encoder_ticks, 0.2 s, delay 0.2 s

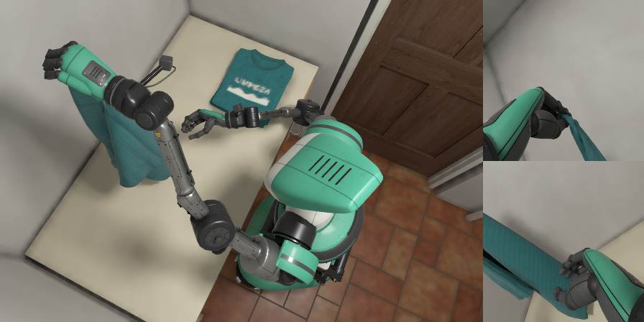R joints 35 39 -23 137 26 -57 112, 510 -44 1100, 39 90 -20, 92 -40 -1, 24, tips 16 30 123, 21 68 125, 4 69 125, -12 71 122, -28 73 109. L joints 142 7 -57 36 39 -57 26, 638 112 1609, 88 0 -47, -47 1 -88, 0, tips 16 -47 123, 23 -55 127, 3 -46 125, -13 -47 122, -28 -49 109. Torso joints 213. Base. Camera 143 349 2187, 14 -33 -93, -90 -43 2
2449,2489,1781,3608,2344,1400,3321,24,16,30,123,21,68,125,4,69,125,-12,71,122,-28,73,109,3665,2128,1401,2456,2487,1395,2349,0,16,-47,123,23,-55,127,3,-46,125,-13,-47,122,-28,-49,109,213,0,0,2048

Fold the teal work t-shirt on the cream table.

2513,2407,1697,3575,2251,1333,3346,32,15,23,125,21,71,126,4,70,125,-12,71,122,-28,73,109,3660,2133,1401,2466,2486,1393,2354,0,20,-77,105,18,-27,113,5,-37,120,-13,-48,122,-28,-49,109,214,0,0,2048
